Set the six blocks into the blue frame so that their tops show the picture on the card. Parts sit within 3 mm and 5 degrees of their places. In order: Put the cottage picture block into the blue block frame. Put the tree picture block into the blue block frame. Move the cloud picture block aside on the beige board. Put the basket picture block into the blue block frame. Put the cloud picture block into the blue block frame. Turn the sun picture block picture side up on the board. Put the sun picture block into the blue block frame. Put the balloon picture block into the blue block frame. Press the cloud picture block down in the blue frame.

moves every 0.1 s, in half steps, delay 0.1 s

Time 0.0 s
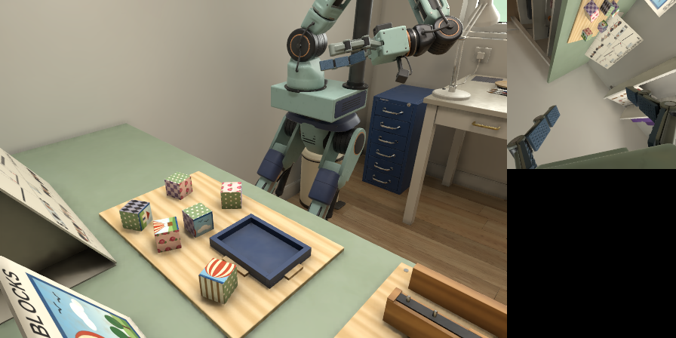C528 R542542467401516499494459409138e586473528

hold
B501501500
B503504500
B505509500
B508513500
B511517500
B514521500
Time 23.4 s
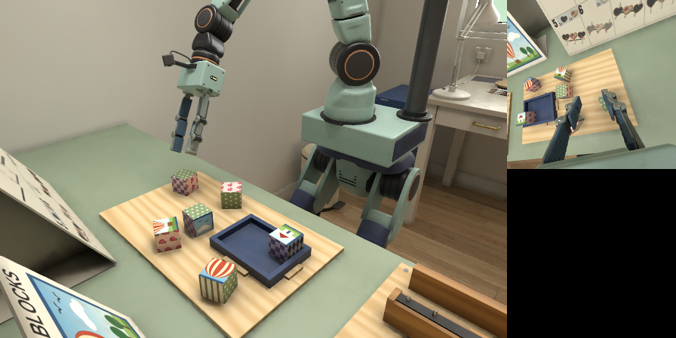C528 R459579434474584453431518570058e541459478

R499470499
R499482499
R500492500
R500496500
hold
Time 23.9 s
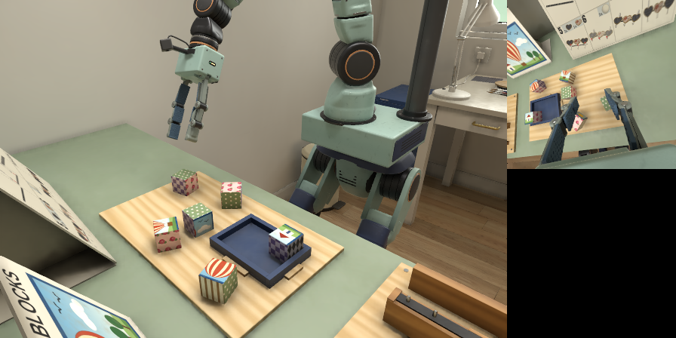C528 R459573434474584453431518570062e544459478

hold
hold
R501510507501498504500
R503522516502494509500
R505542530505488514500
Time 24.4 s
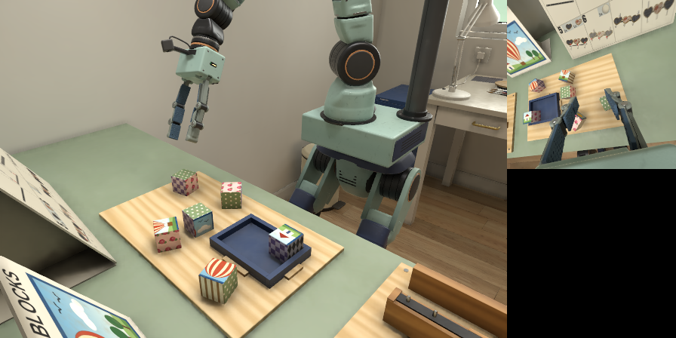C528 R459575435473584453430516569062e544459478

R506558540506482519500
R505564541505480520500
R502562536503480519500
R500548524501484513500
R498528510501490507500
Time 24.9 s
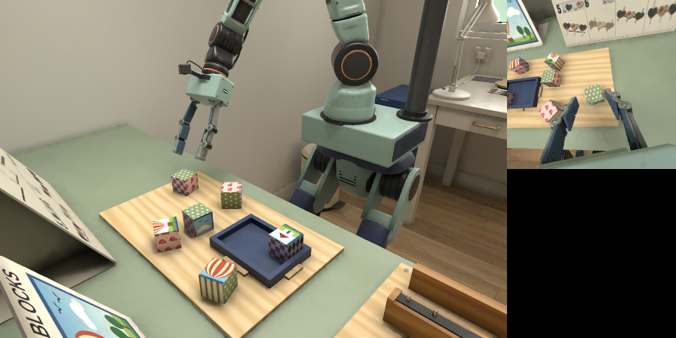C528 R460590445467580450418502557062e535461482

R501512501
R501504499
R500500500500500500500
R500500500
hold
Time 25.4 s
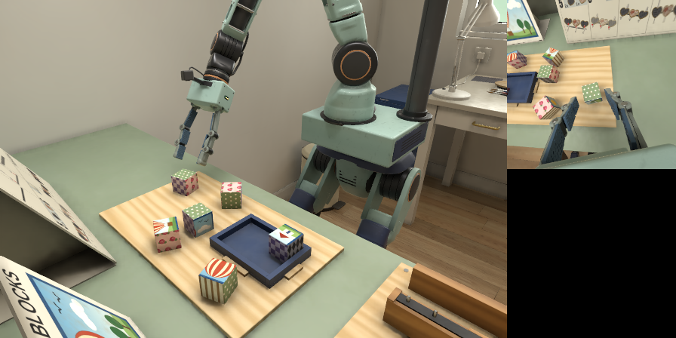C528 R460592445467580449416500554062e530463484

hold
R499510499
R497524494
R493538490
R492546488
R493540490
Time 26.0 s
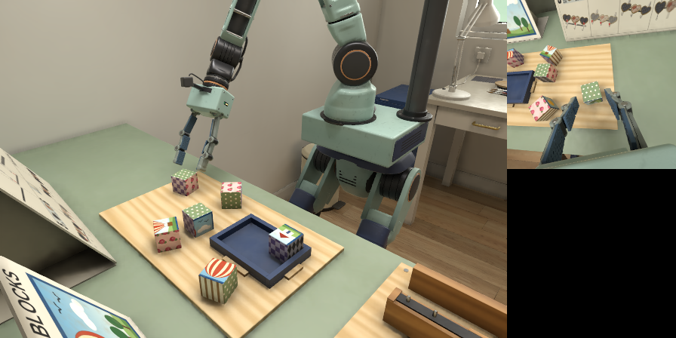C528 R459599444467580449416500554062e522467485

R496528493500500500470
R497516497
hold
R500502500
hold
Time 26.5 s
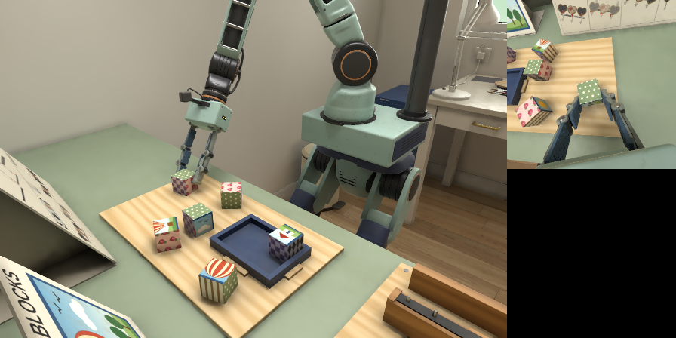C528 R458604442467580449416500554044e518469485

hold
R500488500
R500470500
R499446499497502497500
R500428497496508493500
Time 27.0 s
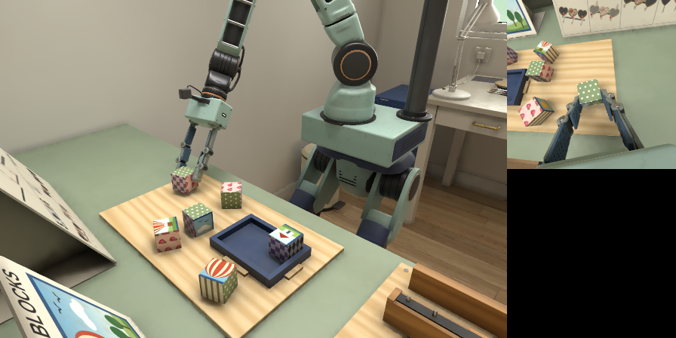C528 R458601442467580449416500554044e521467485

R505430493497514484500
R509448486497520479500
R514470479496526474500
R521486473496528474500
R524494470494530476500
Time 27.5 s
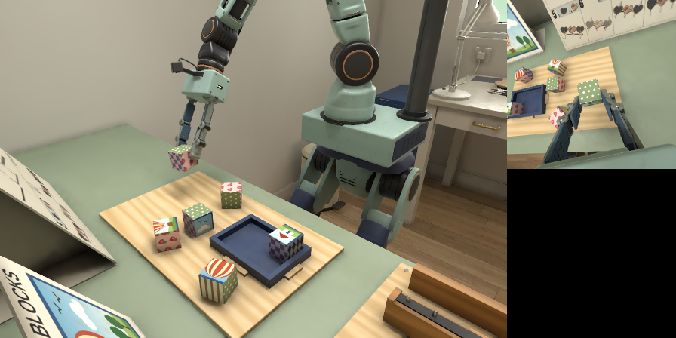C528 R461586439473584452429516568044e537461479

R524498470494530476500
R526498469493530477500
R526498469493530477500
R526498469493530477500
R524498470493528477500
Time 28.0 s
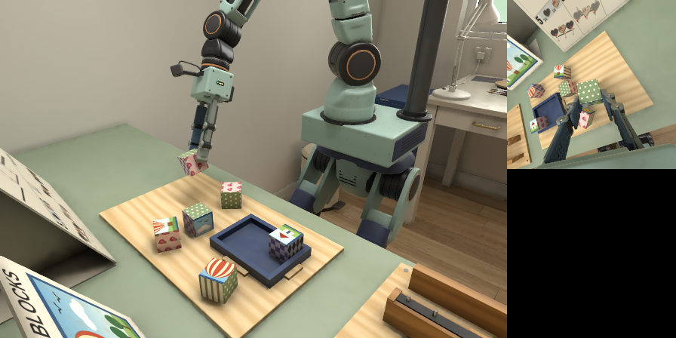C528 R467585431478586454453532582044e540460476

R524498470493528477500
R523498471493528477500
R523498469493528474500
R521498470493526474500
R523498471493526474500
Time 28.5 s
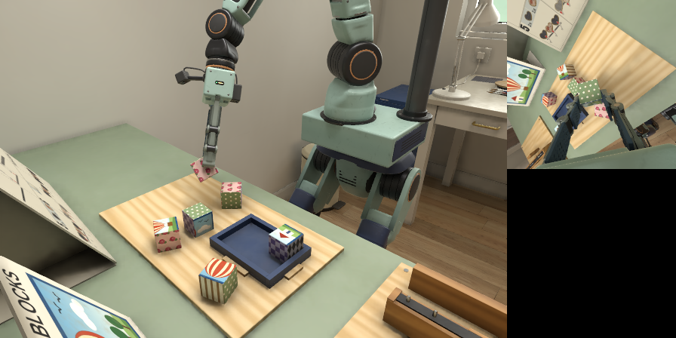C528 R474585423486588454485544588044e541460474

R523498471492526473500
R521498470490524471500
R520498471490522471500
R521498473492520470500
R521498473493518468500
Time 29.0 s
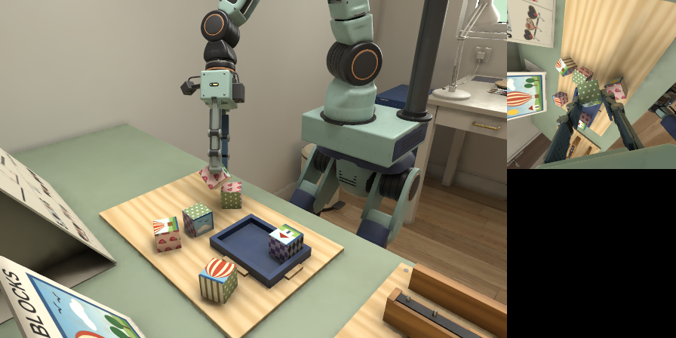C528 R480584415498586450519550585044e538460472

R520500471495516467500
R520498471495516467500
R520500471496516466500
R518500473496514466500
R517500471496512466500
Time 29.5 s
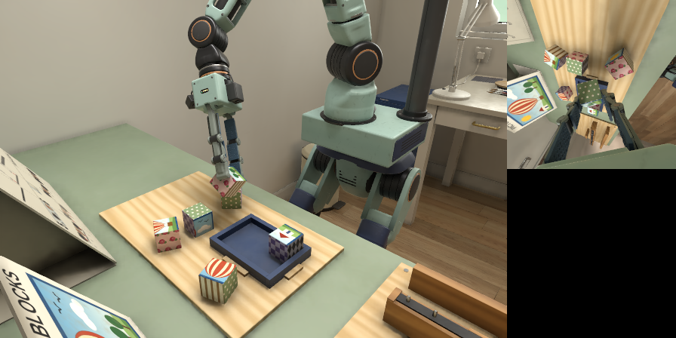C528 R486584407516582445547543577044e531463469

R518500473496510463500
R518500473499508463500
R517502471500508465500
R517506471500506465500
R514512474502506463500
